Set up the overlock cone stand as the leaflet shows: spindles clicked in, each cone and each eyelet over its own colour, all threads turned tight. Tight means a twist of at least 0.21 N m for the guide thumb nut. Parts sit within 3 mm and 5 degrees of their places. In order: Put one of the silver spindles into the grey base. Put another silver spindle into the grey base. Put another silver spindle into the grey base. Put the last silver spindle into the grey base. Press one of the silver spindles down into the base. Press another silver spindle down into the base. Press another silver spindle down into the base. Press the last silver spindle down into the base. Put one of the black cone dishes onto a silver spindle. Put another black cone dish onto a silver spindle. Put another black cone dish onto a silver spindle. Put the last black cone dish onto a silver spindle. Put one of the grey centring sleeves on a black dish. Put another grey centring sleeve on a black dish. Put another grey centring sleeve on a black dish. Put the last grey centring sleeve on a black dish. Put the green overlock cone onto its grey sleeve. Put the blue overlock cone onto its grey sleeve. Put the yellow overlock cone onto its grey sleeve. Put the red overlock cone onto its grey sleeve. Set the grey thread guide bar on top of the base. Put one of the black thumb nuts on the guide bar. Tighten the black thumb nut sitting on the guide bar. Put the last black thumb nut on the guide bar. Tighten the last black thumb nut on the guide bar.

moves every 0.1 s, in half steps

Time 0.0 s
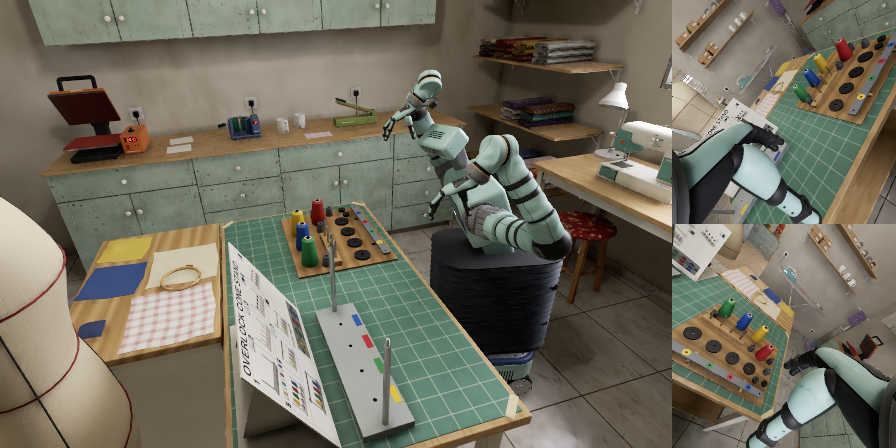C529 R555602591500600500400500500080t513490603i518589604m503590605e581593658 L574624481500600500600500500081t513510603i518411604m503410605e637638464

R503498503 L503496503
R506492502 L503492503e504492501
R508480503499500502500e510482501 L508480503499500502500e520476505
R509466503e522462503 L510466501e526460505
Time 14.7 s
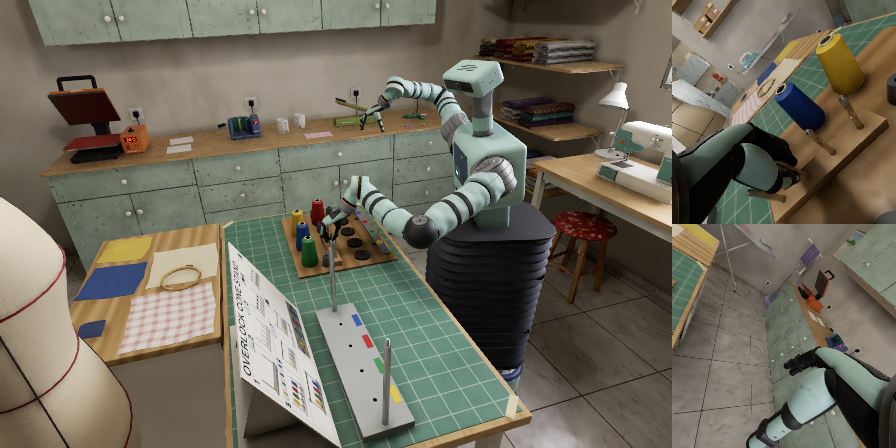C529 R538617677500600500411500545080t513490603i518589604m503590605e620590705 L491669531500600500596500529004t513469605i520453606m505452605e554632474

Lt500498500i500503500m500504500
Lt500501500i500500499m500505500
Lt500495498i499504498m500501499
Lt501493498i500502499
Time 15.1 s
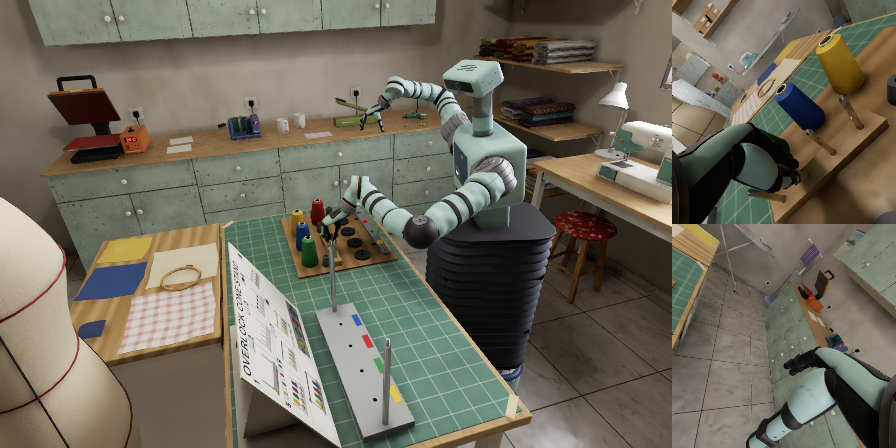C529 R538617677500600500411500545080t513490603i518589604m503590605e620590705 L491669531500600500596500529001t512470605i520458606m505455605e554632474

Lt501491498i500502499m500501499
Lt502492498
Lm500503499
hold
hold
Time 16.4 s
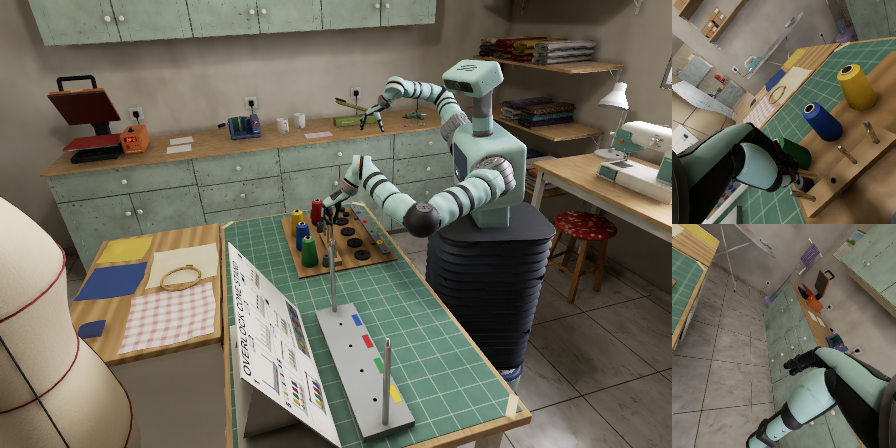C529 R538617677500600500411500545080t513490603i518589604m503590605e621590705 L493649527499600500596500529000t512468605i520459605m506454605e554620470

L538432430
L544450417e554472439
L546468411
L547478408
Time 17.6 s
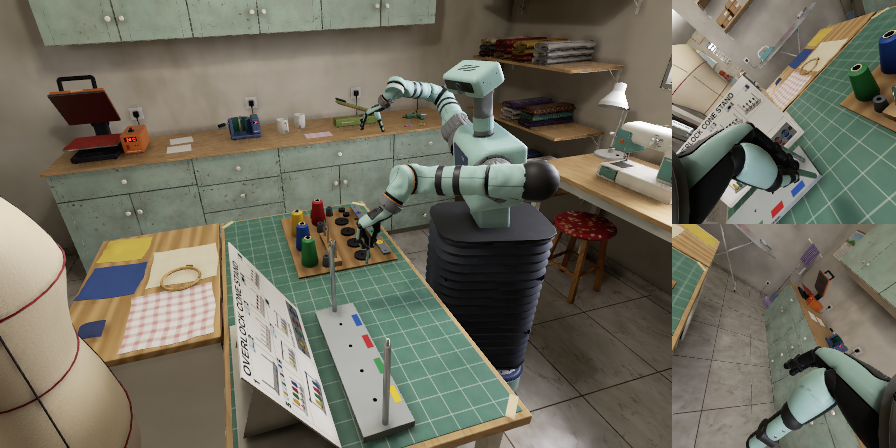C529 R538617677500600500411500545080t513490603i518589604m503590605e620591705 L518639468500600500596500528000t512468605i520459605m506454605e609585446

L468522411
L446530421
L434540434
L433548444
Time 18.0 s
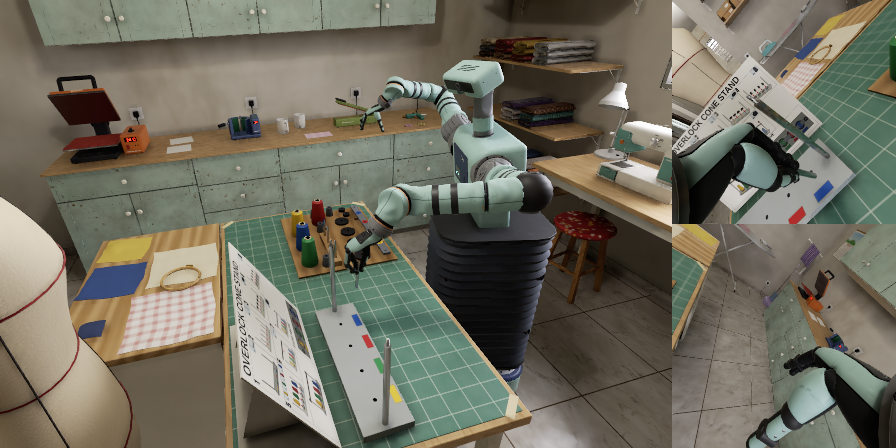C529 R538617677500600500411500545080t513490603i518589604m503590605e620591705 L508646450500600501596500528000t512468605i520459605m506454605e603595443

L442560457
L454568472498500501500
L471560485
L489542497
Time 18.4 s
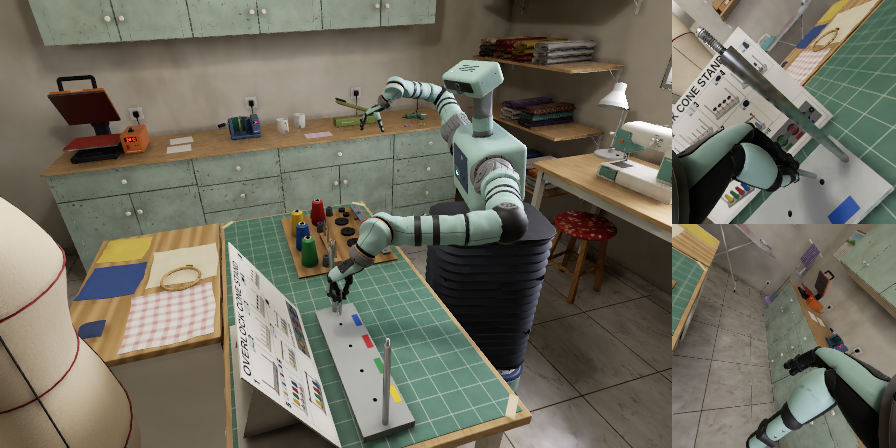C529 R537617676500600501411500545080t513490603i518589604m503590605e620591705 L498660442500600500596500528000t512468605i520459605m506454605e594611442

L498522501
hold
hold
hold
hold
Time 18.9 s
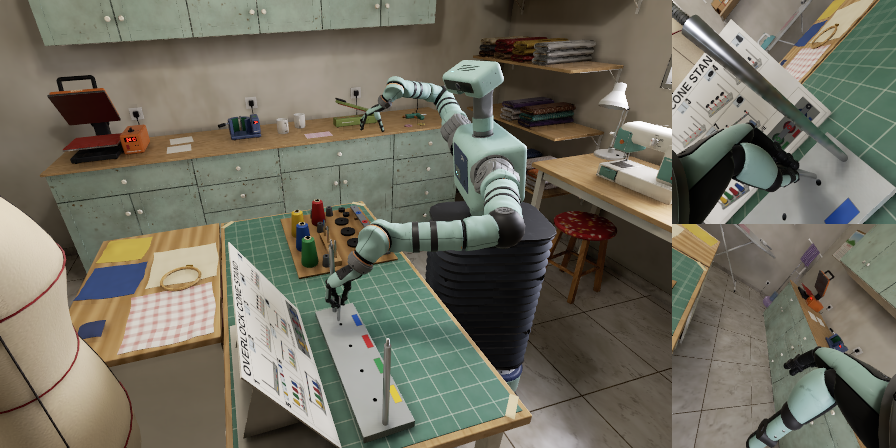C529 R538617677500600501411500545080t513490603i518589604m503590605e620591705 L497663442500600500596500528000t512468605i520459605m506454605e593613442

hold
hold
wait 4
L506498500
L509502498
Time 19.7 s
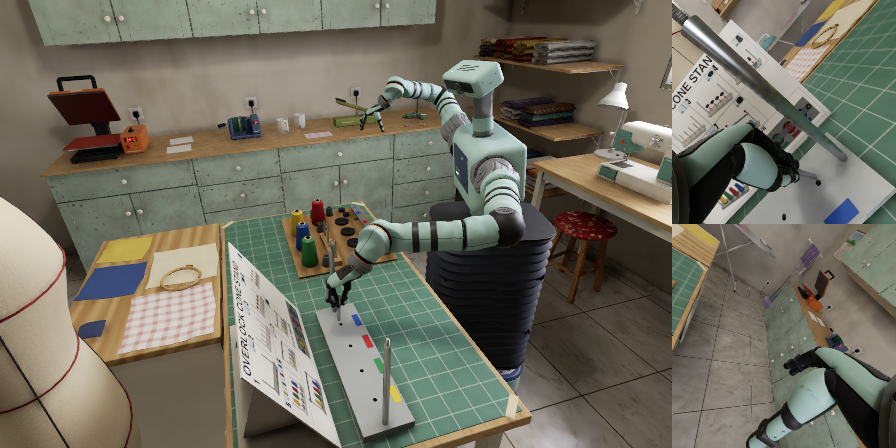C529 R538617676500600501411500545080t513490603i518589604m503590605e620591705 L497663442500600500596500528000t512468605i520459605m506454605e594613442

L509504498
L507504498
L504506499
L504508501
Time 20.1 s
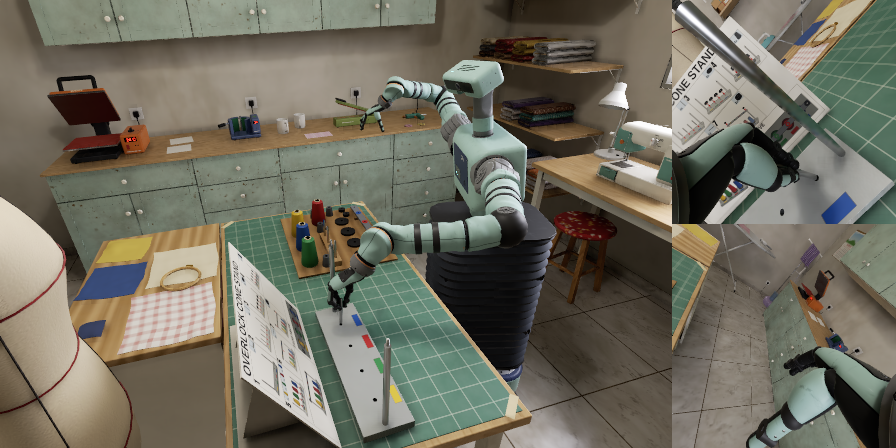C529 R538617676500600501411500545080t513490603i518589604m503590605e620591705 L498665441500600500596500528000t512468605i520459605m506454605e595613442

L502510501
L500508500
L498508501
L497506503
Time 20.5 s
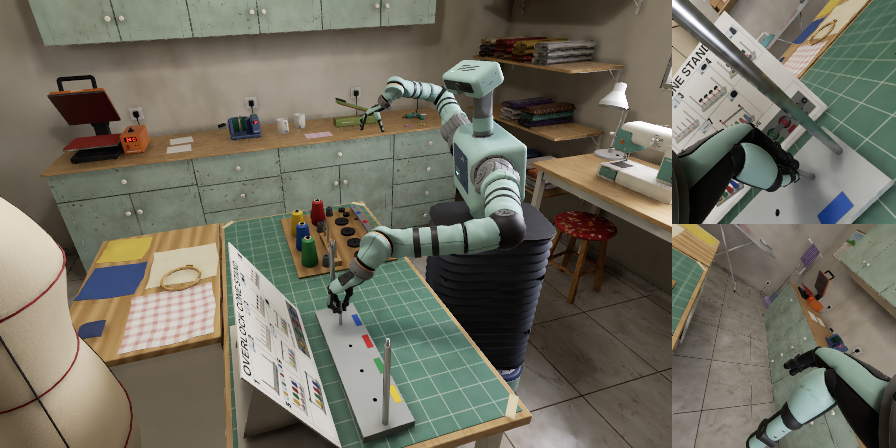C529 R538617676500600501411500545080t513490603i518589604m503590605e620591705 L498668441500600500596500528000t512468605i520458605m506454605e594614442

L499502504
hold
hold
Lt501495499
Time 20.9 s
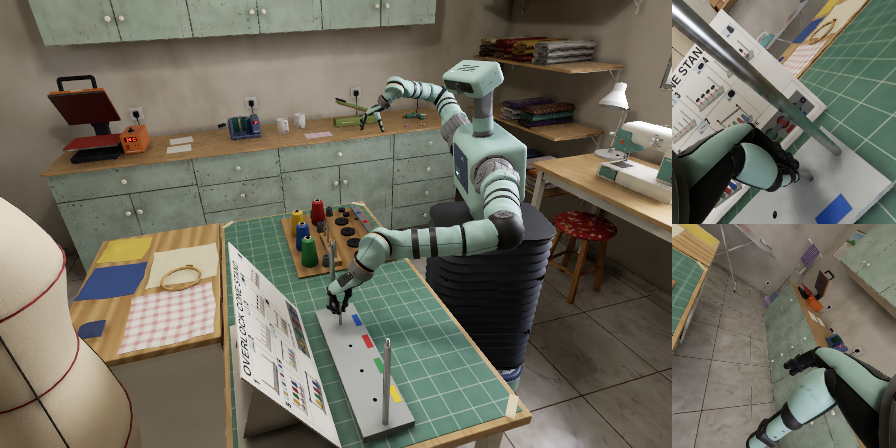C529 R538617676500600501411500545080t513490603i518589604m503590605e620591705 L497669442500600500596500528000t513468605i520458605m506454605e593615442

Lt500498500m500501500
Lt500501500i500499500m500499500
Lt500501500m500498500
Lt500502500i500497501m500498500
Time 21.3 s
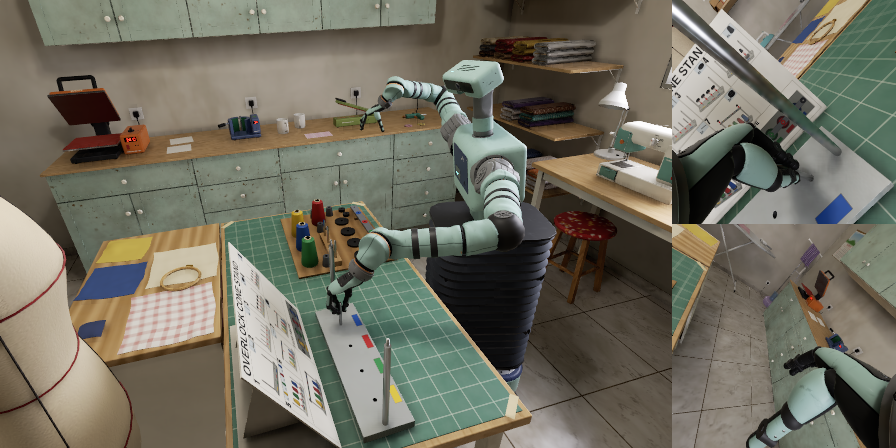C529 R538617676500600501411500545080t513490603i518589604m503590605e620591705 L497669442500600500596500528001t512469605i520459605m506453606e593615442

Lt500502500i501493502m500497500
Lt501505500i501491501m500494500
Lt501510499i500485499m500490499
Lt500508499m500492500
